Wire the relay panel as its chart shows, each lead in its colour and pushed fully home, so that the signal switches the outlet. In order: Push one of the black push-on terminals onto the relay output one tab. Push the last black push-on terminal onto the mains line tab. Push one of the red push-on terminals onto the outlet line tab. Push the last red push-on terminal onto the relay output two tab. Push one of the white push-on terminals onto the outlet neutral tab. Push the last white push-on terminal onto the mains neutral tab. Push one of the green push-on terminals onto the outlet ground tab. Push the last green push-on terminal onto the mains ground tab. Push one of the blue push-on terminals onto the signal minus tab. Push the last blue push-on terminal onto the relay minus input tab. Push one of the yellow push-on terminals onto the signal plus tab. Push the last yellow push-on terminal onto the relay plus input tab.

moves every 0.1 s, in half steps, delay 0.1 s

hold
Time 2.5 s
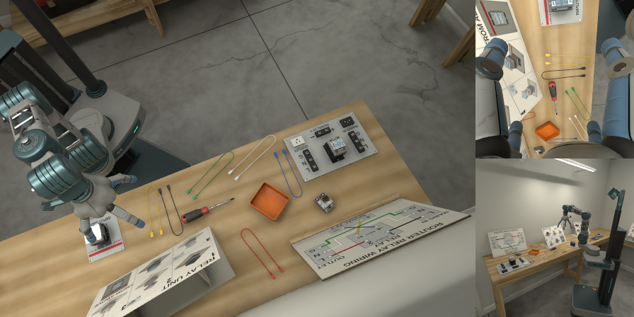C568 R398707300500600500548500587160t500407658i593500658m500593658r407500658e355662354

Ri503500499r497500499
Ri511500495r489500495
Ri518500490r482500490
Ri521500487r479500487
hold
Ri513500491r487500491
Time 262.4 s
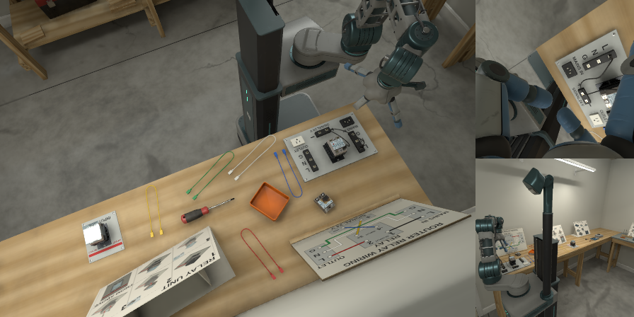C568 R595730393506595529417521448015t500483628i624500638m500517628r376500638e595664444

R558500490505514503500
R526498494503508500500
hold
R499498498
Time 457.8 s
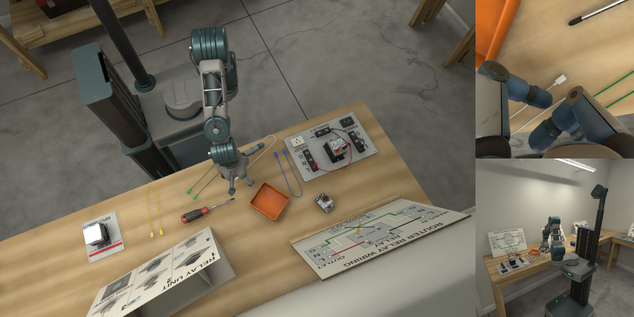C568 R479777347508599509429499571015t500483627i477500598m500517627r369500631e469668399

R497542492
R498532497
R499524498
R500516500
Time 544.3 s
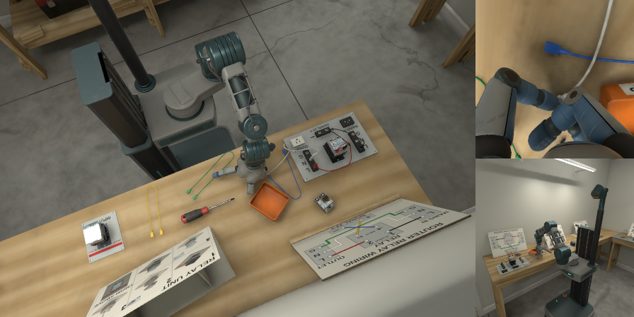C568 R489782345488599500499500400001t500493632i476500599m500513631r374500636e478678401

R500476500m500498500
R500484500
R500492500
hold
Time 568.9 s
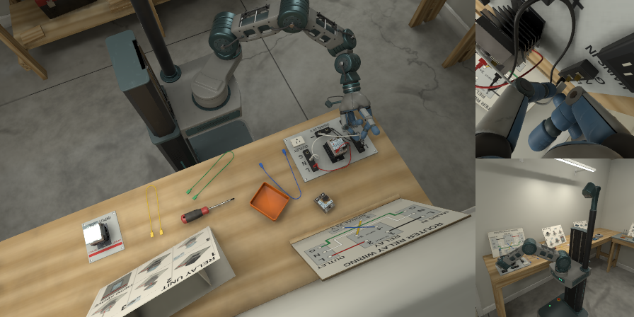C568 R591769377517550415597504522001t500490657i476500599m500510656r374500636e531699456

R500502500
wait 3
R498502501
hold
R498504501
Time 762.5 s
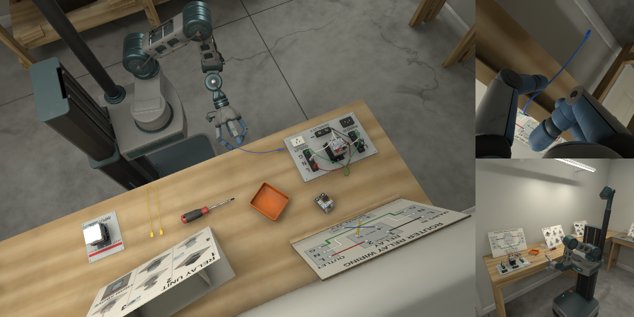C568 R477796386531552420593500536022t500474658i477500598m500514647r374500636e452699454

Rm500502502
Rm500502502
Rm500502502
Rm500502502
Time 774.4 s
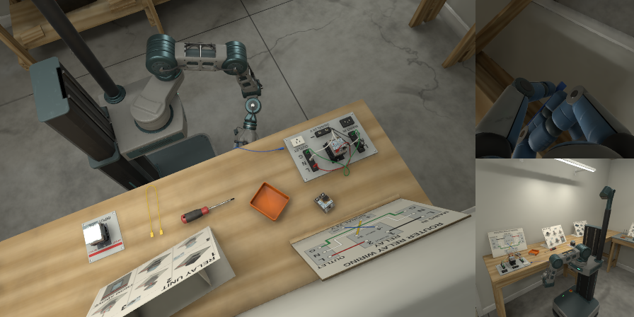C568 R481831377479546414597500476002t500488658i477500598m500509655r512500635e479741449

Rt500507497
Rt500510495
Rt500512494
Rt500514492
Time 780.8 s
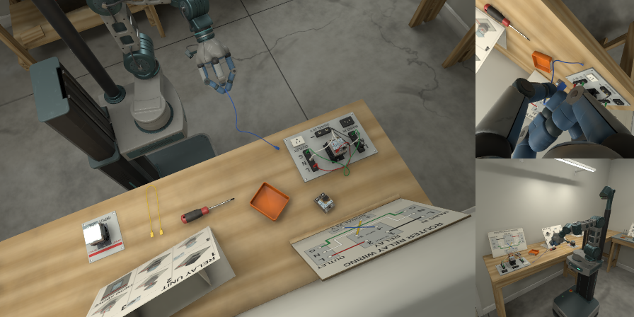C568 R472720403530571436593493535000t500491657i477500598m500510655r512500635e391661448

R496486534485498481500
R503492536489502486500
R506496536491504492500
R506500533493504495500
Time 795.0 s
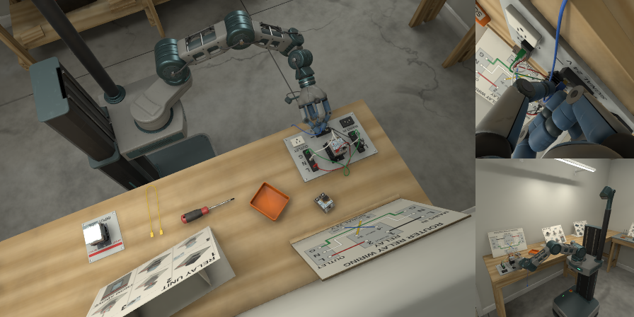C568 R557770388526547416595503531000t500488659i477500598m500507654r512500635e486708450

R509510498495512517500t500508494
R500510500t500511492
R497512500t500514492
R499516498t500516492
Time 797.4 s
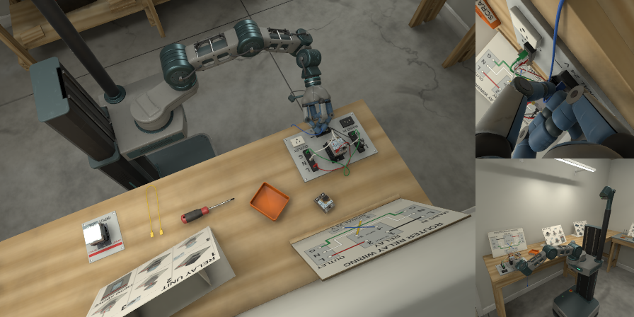C568 R558772388515546413596514524000t500489657i477500598m500508654r512500635e493717449

hold
hold
R502498499
hold
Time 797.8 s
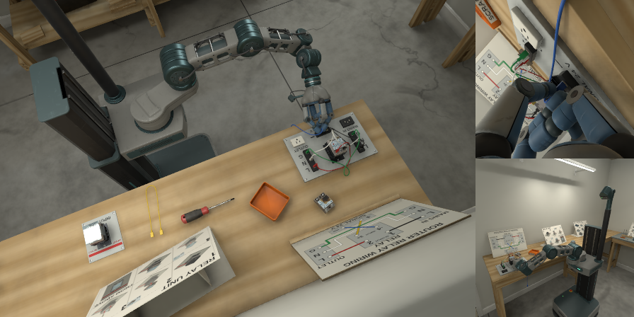C568 R558772388515546413596514524000t500490658i477500598m500509655r512500635e493717449

hold
R500500500
R500502500
hold
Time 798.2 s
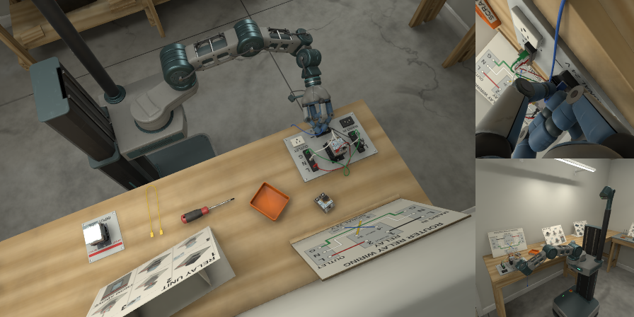C568 R558772388515546413596514524000t500490658i477500598m500509655r512500635e493717449

hold
Rt500490499m500506500
Rt500491499
Rt500491499m500506500
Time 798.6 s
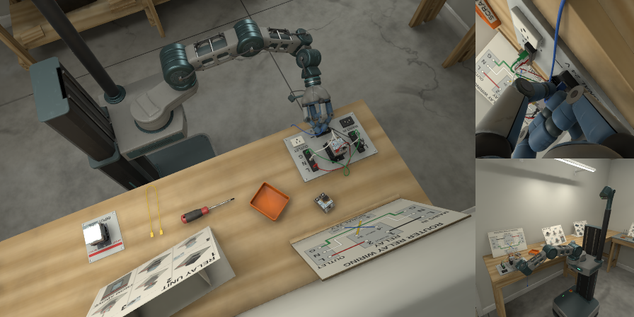C568 R558772388516546413596514524001t500489657i477500598m500509655r512500635e493717449

Rt500495500m500507500
Rt500501501m500503502
Rt500503501m500501502
Rt500504501m500498502
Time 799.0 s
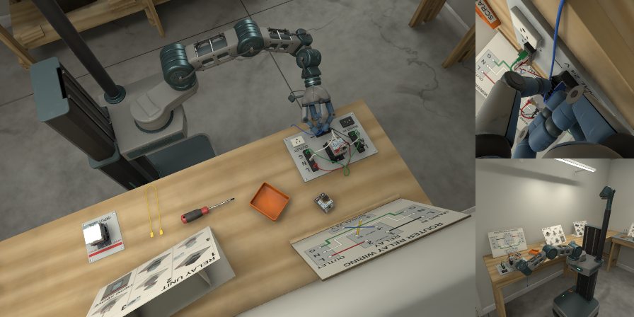C568 R558772388515546413596514524017t500480657i477500598m500517655r512500635e493717449

Rm500499501
hold
Rm500500501
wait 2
R501498504
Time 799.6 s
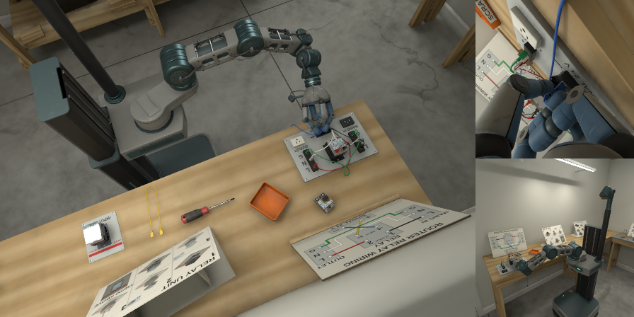C568 R558772388515546413596514524013t500484658i477500598m500516658r512500635e493717449

R500494510
R497490518
R494484525
R492480532
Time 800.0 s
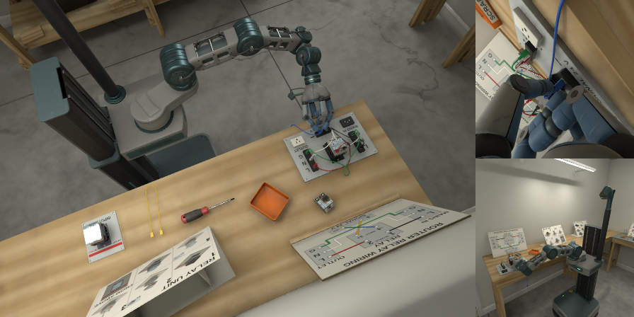C568 R557771390515546413596514524013t500484658i477500598m500516658r512500635e492717450

R490476536
R481476538502502499500e484490525
R468478541503504498500e476486531
R447486540503508495500
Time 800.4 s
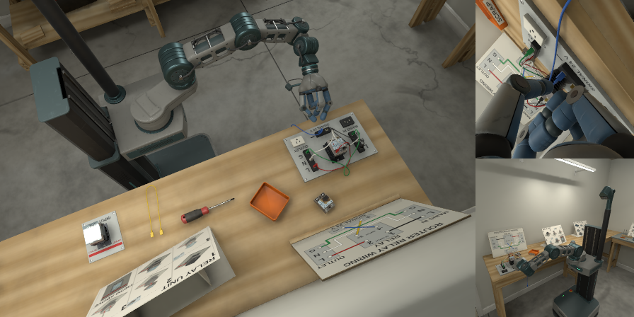C568 R555766398515547413596513524013t500484658i477500598m500516658r512500635e490715455

R431494539507510492500
R423500538508510491500
R420500538508510491500
R423500538507512492500
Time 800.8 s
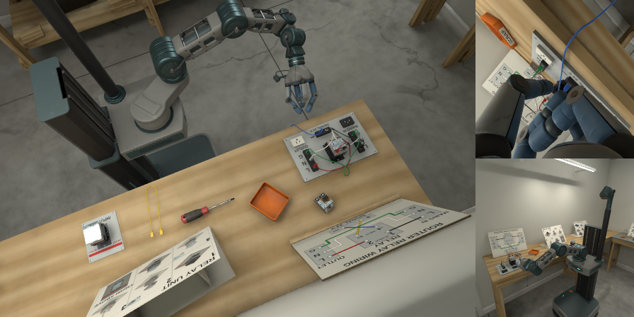C568 R540765406513550414598506518013t500484658i477500598m500516658r512500635e480707462

R431500535507512492500
R447502527506510495500
R464502516503506498500
R482500507
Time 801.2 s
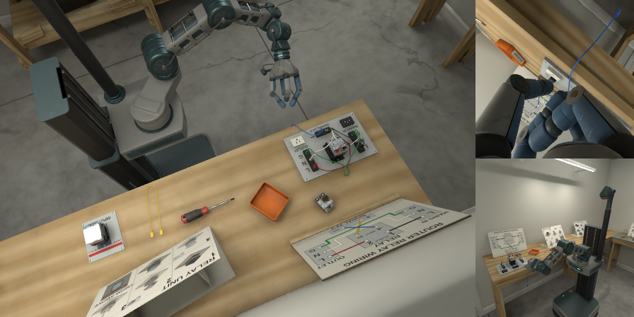C568 R527765413510553416599500512013t500484658i477500598m500516658r512500635e469701467

R494500502500502500500
hold
hold
Rt500492500m500506500
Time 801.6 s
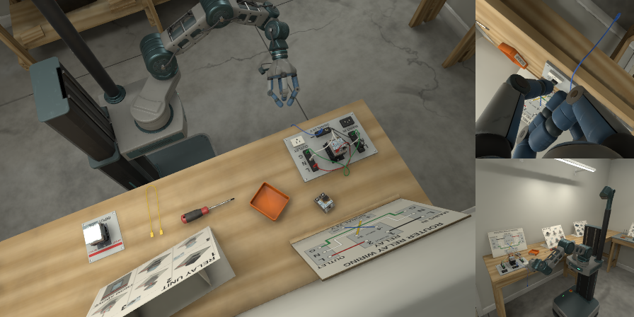C568 R526765414509553416599500511013t500484658i477500598m500516658r512500635e467700468

hold
Rt500493500m500506500
Rm500505500
hold
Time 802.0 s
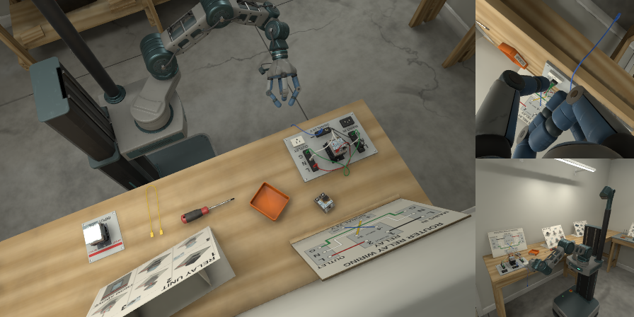C568 R526765414509553416599500511027t500476658i477500598m500522658r512500635e467700468

hold
hold
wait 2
B503500500
B513500500
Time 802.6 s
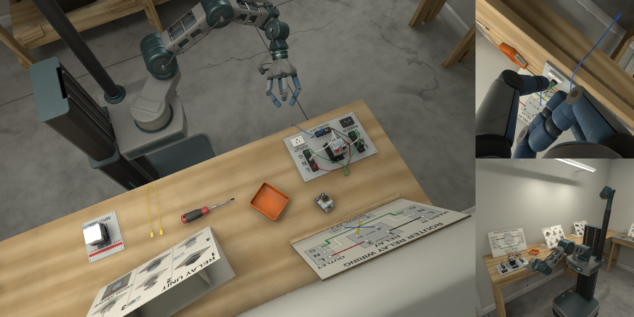C568 R526765414509553416599500511029t500476658i477500598m500524658r512500635e467700468

B526500500
B538500500
B548500500
B556500501
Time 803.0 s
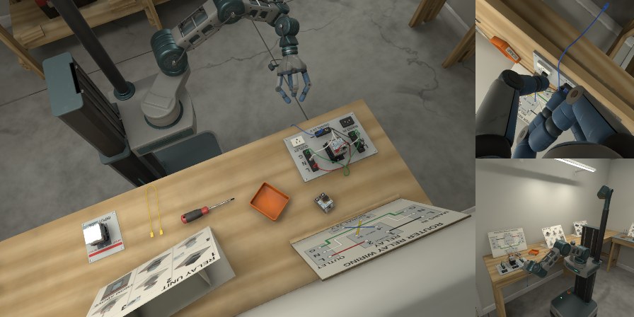C568 R538765419509553416599500511029t500476658i477500598m500524658r512500635e477700472

B560500501
B561500501
B559500500
B553500500
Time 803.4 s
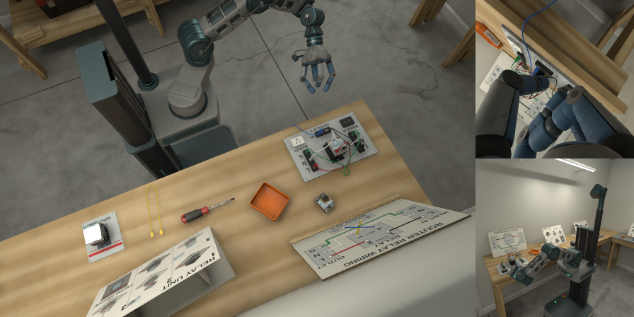C568 R562765429509553416599500511029t500476658i477500598m500524658r512500635e501700482

B544500500
B534500501
B521500501
B508500500
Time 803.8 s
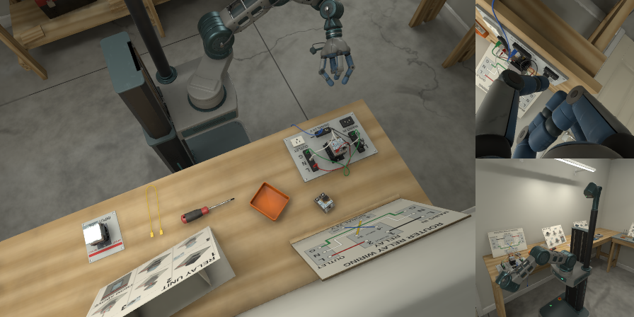C568 R579765436509553416599500511029t500476658i477500598m500524658r512500635e519700489

hold
hold
hold
hold
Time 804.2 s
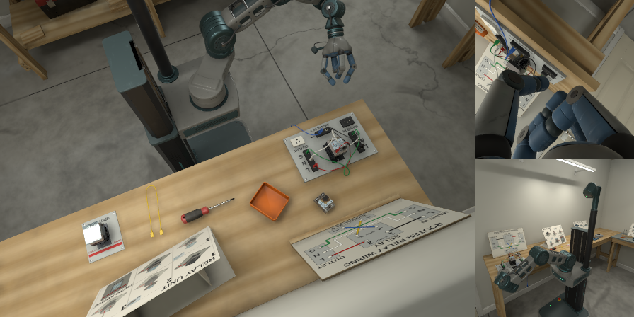C568 R580765436509553416599500511029t500476658i477500598m500524658r512500635e521700490

hold
R492510499500504500500
R483526498503510500500
R469546499503518500500
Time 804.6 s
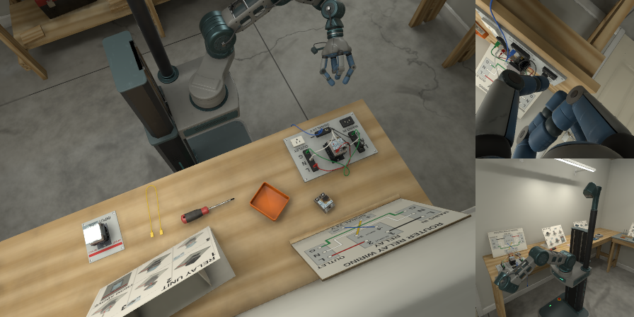C568 R578767436508553416600500509029t500476658i477500598m500524658r512500635e521701490

R458562498503526500500
R450574499500530500500e532536502
R446578497500532500500e542528498
R447580494498532501500e542532495
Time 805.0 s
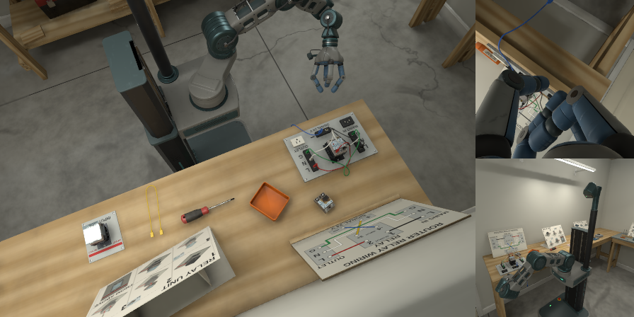C568 R569780436492554416600500491029t500476658i477500598m500524658r512500635e525707491

R447580491498532501500e539544492
R454578483498530501500
R460574476501526502500
R467572468503524500500
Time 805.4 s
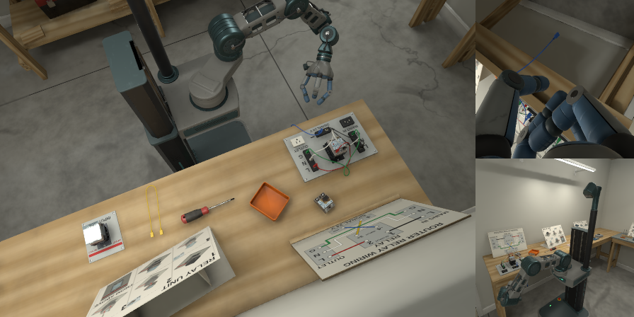C568 R558797433473552419595500469029t500476658i477500598m500524658r512500635e533716489

R469572464502522499500
R472572461502522499500
R473570463502520499500
R473568463500520500500
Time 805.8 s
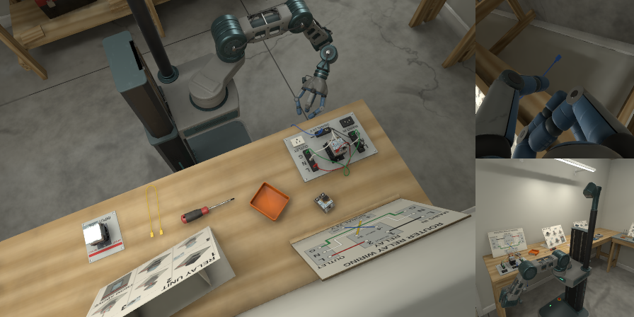C568 R551812425461552424589500454029t500476658i477500598m500524658r512500635e538727483

R473566463500520503500
R477556462501516502500
R482542461500510500500
R487524464
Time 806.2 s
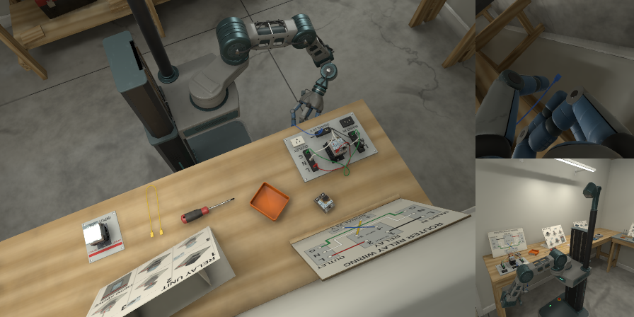C568 R545825418451552430582501443029t500476658i477500598m500524658r512500635e542739474

R493514465500502500500e501510476
R494508464e497506477
R494506467e503504478
R497504477
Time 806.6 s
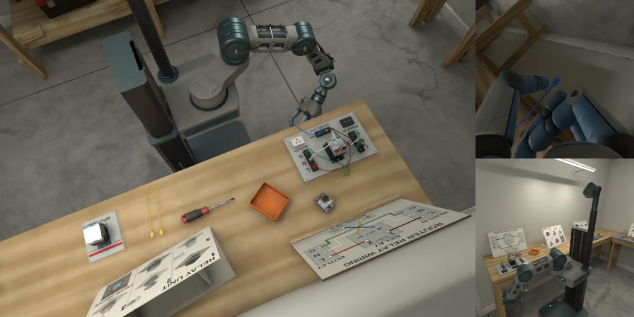C568 R543828410449551431581501441029t500476658i477500598m500524658r512500635e543742469

R496502485
hold
R500500497
hold
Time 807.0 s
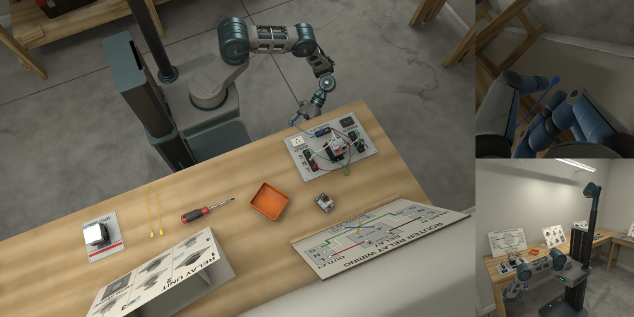C568 R543828407449551431581501441029t500476658i477500598m500524658r512500635e544742466

hold
hold
R499500498
R496502495502502499500
R491504489502502496500
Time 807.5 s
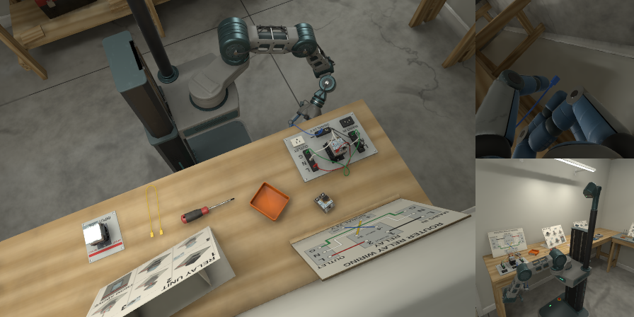C568 R543828407449551431581501441029t500476658i477500598m500524658r512500635e544742466

R488506484502504496500
R486508483502504496500
R487508480503504498500
R488506482503504498500
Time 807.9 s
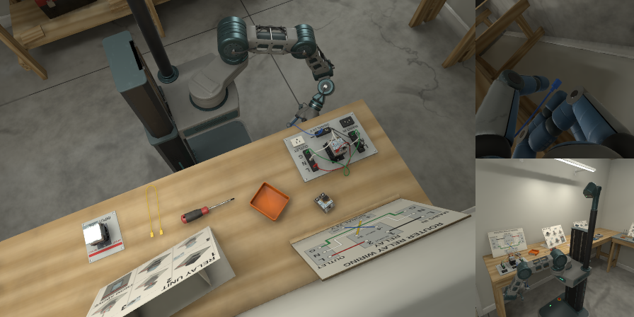C568 R540830404449554433579499439029t500476658i477500598m500524658r512500635e543740463

R488506484
R490504487502502499500
R493502491
R495500491
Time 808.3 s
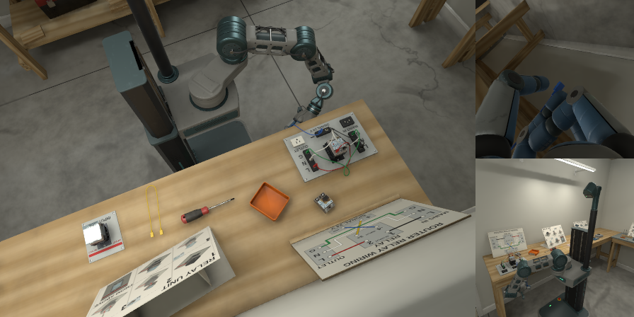C568 R538831401448555435578499437029t500476658i477500598m500524658r512500635e543739460

R496500495
hold
hold
hold
Rt500509502m500492500
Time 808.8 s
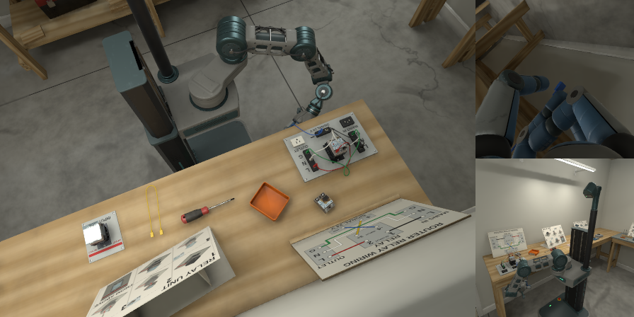C568 R537831400448555435578499438029t500476658i477500598m500524658r512500635e543739459

Rm500491499
Rt500511500m500490498
Rt500509498m500488496
Rt500506498m500488495
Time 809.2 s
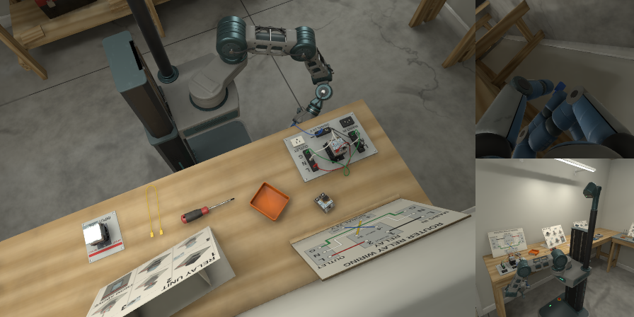C568 R537831400448555435578499438010t500486659i477500598m500515657r512500635e543739459

Rm500489495
Rt500503499m500488495
Rt500505498m500488494
Rt500507497m500489494
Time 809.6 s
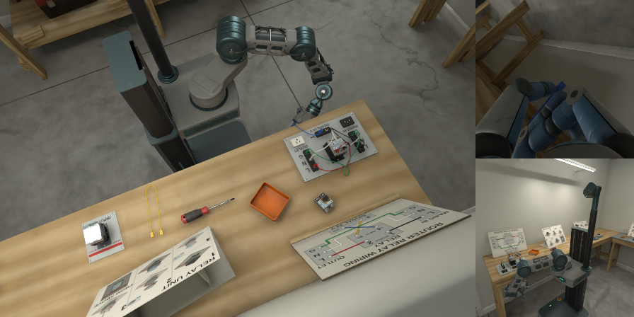C568 R537831400448555435578499437001t500488659i477500598m500508654r512500635e543739459

Rt500510495
Rt500513493
Rt500515491
hold
